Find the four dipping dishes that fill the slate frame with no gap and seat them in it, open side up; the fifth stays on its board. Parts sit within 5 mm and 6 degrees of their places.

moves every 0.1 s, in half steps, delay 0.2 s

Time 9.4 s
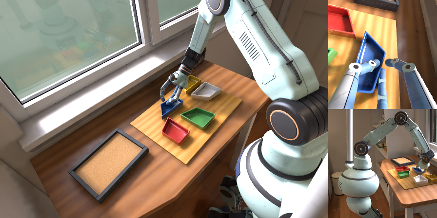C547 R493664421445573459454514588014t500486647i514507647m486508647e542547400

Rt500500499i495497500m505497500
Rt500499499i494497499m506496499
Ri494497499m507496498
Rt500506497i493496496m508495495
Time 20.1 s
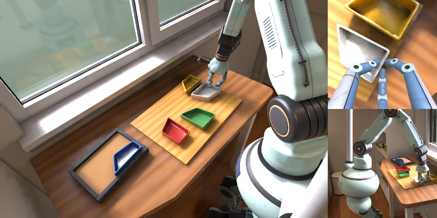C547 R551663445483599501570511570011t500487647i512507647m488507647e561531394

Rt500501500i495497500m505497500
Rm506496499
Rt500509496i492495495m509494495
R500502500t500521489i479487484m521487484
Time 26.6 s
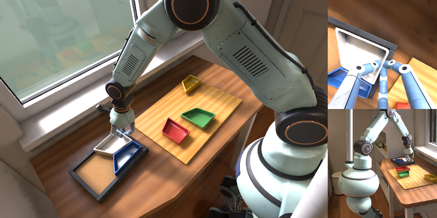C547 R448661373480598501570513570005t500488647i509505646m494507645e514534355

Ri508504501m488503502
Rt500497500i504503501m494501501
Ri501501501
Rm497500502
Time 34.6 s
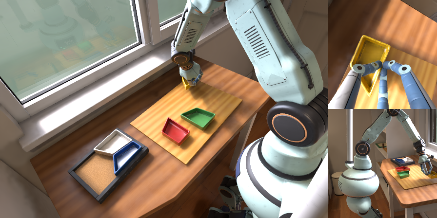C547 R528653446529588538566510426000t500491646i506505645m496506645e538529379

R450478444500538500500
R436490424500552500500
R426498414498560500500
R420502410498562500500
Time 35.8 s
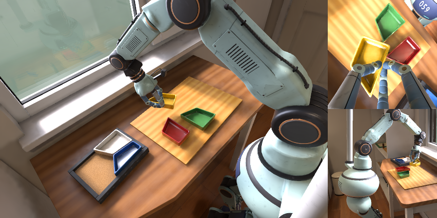C547 R482648395545588484449511414000t500491646i506505645m496506645e514542369

R418502418500574500500
R418500416498576500500
R422500418498576502500
R424502416500578502500
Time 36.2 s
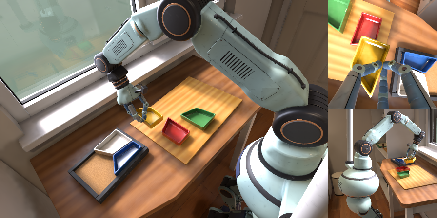C547 R464648377530588463412511453000t500491646i506505645m496506645e509546367

R428504418500578500500
R430506416500580500500
R432508416500578500500
R436508414500578500500
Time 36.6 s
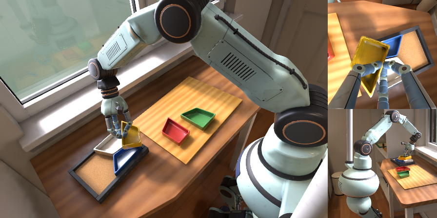C547 R447649358505588453401510509000t500491646i506505645m496506645e509543361

R444508420500574502500
R452508428500566502500
R464508442500552500500
R478506464500534500500
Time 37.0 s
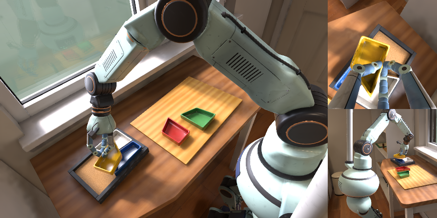C547 R433651340480588457420510559000t500491646i506505645m496506645e509539352

R488504482500518500500
R496502494
R500502498500502502500
R500502500
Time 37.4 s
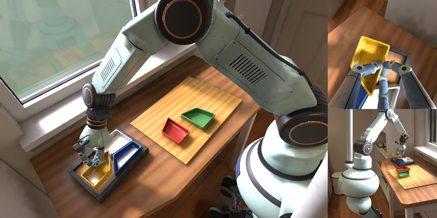C547 R429652335473588461431510571000t500491646i506505645m496506645e509538348

hold
hold
R502504502496502496500
R504510502494502494500
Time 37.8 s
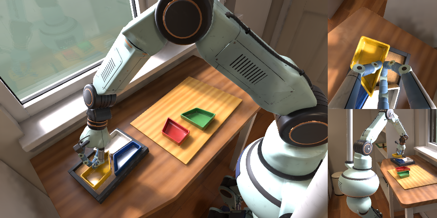C547 R429652335472588462431509572000t500491646i506505645m496506645e509538348

R502514502
R500516502
R500518500
R500520500
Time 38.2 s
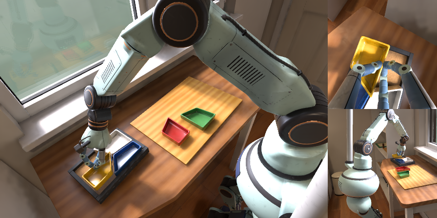C547 R430655336474588460432513572000t500491646i506505645m496506645e507540349

R502522500
R500520502
R500516500
R500512500
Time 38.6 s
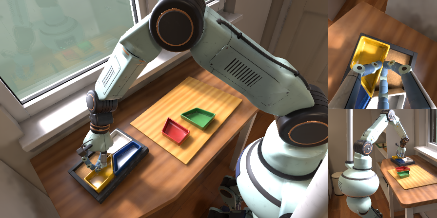C547 R430660336474588460432513572000t500491646i506505645m496506645e505543350

R502508500
R500504500
hold
hold
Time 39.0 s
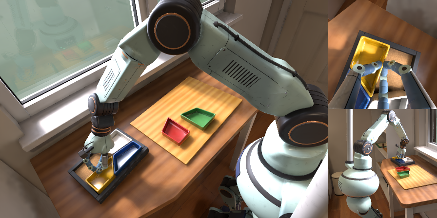C547 R430662336474588460432513572000t500491646i506505645m496506645e505544350

R500502500t500515491i482489487m517488486
Rt500499500i499500500m501500500
Rt500498500i502501500m498501500
Rt500496500i503502500m497502500
Rt500493500i506503500m492503500
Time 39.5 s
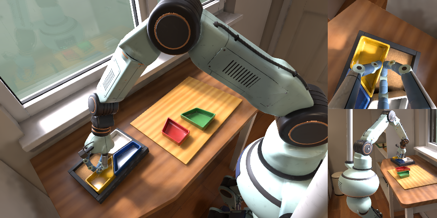C547 R430662336474588460432513572002t500489647i507505646m495507646e505544350

Rt500492499i506503500m490502500
Rt500495500i506502501m490502501
Rm494500501
Rm498500501
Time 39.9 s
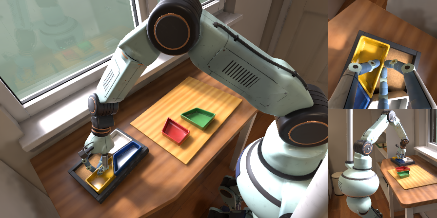C547 R430662336474588460432513572017t500482646i513508646m488510646e504544350

hold
Rm500499500
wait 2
R498472502500502504500
R498446504500500506500
R502446504504498508500
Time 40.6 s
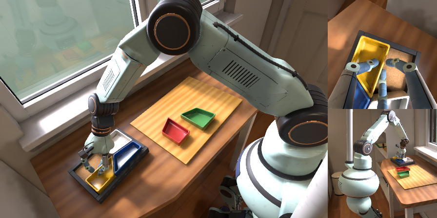C547 R430661336474588460432513572021t500481646i515509646m484510647e506542350

R508458506508494508500
R524472510514484506500
R542486520522474506500
R562494530532460508500
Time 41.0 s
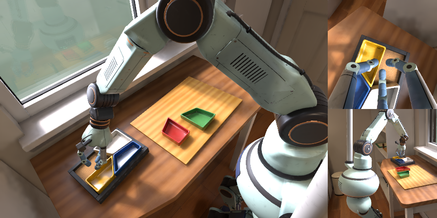C547 R431650337470588462429505570021t500481646i515509646m484509647e512535349

R578498536538448508500
R584500540540442506500
R586500542538440502500
R586502544534438498500
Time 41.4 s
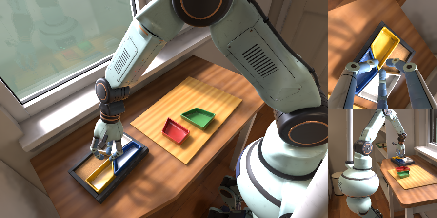C547 R445649344475594476410486542021t500481646i516509646m484509647e521526348

R586504544532434496500
R588506546530432492500
R588510546528434488500
R586512546524434482500
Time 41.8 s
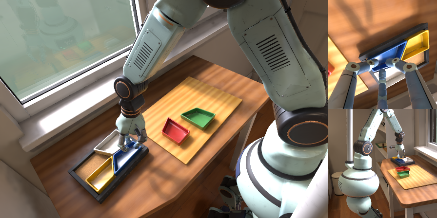C547 R465650354483598490402482491021t500481646i516509646m484509647e529520348

R584512546522434480500
R576512542516440478500
R566510534512448478500
R544508524510464484500
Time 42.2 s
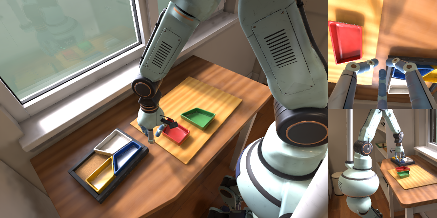C547 R484652364497600502418499443021t500481646i516509646m484509647e533518349

R526506514506480490500
R512504508502490494500
R504504502
hold
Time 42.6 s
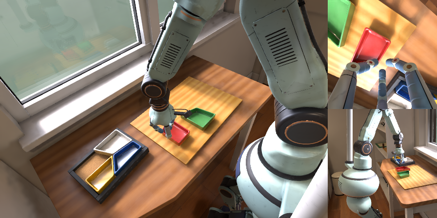C547 R493654368506600507434509426021t500481646i516509646m484509647e533518350

R500502500
hold
hold
hold
R500506500
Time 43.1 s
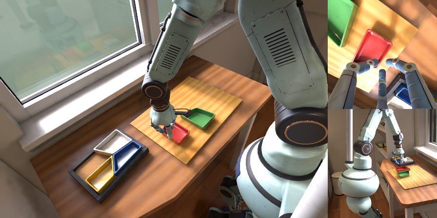C547 R493654368507600507434510425021t500481646i516509646m484509647e533519350

R498514500502502502500
R498522502
R500526500500500500500
R500528500
R502528500
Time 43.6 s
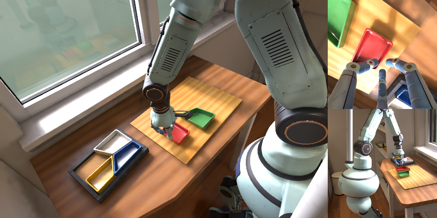C547 R493658369506599508433510426021t500481646i516509646m484509647e529521351

R500520500
R500514500
hold
hold
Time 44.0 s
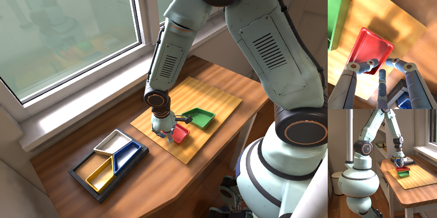C547 R493663369506599508434510426021t500481646i516509646m484509647e526524352

hold
Rt500505500i496498500m505497500
hold
Rt500505500i496498500m505497500
Rt500505500i495498500m505497500
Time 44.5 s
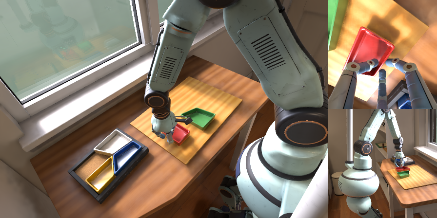C547 R493663369506600508434510426017t500483647i514508647m486508647e526524352

Rt500505500i496498500m505497500
Rt500503500i495497500m505497500
Rt500499499i495497499m506497499
Rt500507497i493495496m508495495
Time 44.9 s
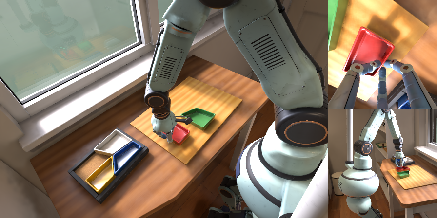C547 R493663369506600508434510426007t500488647i510506647m491506648e526524352

Rt500519490i480488485m521487484
Rt500529481i471482472m530481471
R500486500t500530479i468481469m531480469
R500458500i469481469m532480468
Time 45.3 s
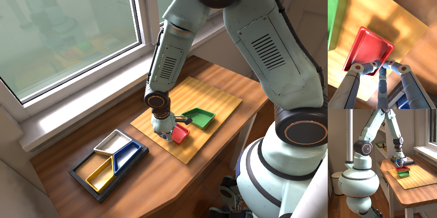C547 R493663369506600508434510426000t500489646i506504646m495504646e526524352

R498442498
R494442496500504500500
R474452494500512500500
R448464488500524498500
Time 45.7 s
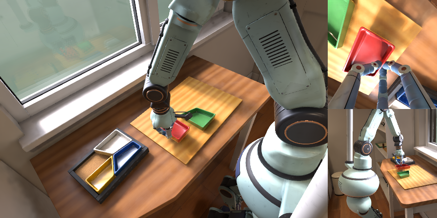C547 R492655368506600508433510426000t500490646i505505645m495505646e533518349

R420480478500538498500t500528480
R394492472500552500500
R378498468500562500500
R374502468500566500500
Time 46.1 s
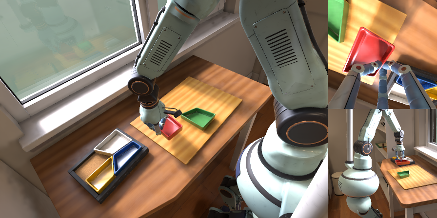C547 R479648365508599506418510443000t500490646i505505645m495505646e527521347

R372504468500568502500
R372506468500568502500
R372508468500572502500
R374508468500574502500
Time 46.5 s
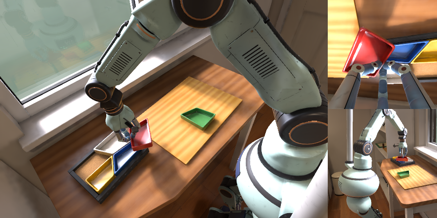C547 R451648358510599502401510491000t500491646i505505645m495505646e510536346

R380508468500570502500
R392508470500564502500
R418508476500550502500
R448506484500534502500
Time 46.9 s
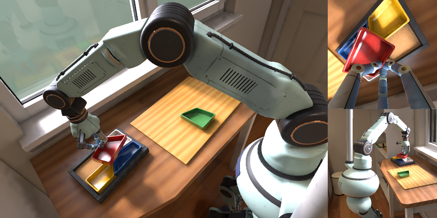C547 R424650351509600497410510543000t500491646i505505645m495505646e496556344

R472502492500518502500
R490502498500506502500
hold
R500500500
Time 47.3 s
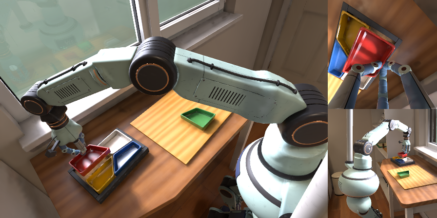C547 R414651348508600495422509561000t500491646i505505645m495505646e492564342

R500500500498500500500
hold
hold
hold
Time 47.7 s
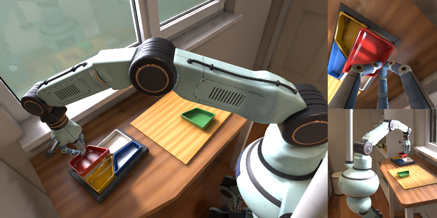C547 R414652348507600494422509562000t500491646i505505645m495505646e492564343

R502504502500502500500
R502508502502502500500
R500512502
R500516500
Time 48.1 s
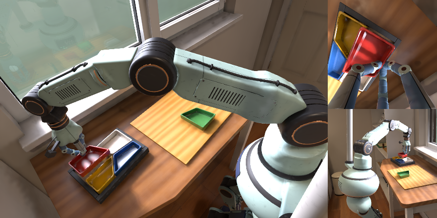C547 R414653348507600495422509562000t500491646i505505645m495505646e492564343

R500518500
R500520500
R500520500
R500520500
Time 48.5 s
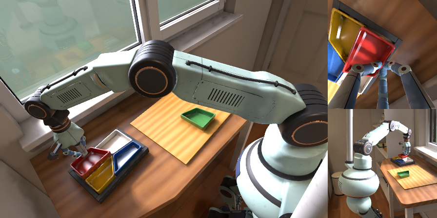C547 R414657348507600495422508562000t500491646i505505645m495505646e491566343

R500516500
R502512500
R502508500
R500504500
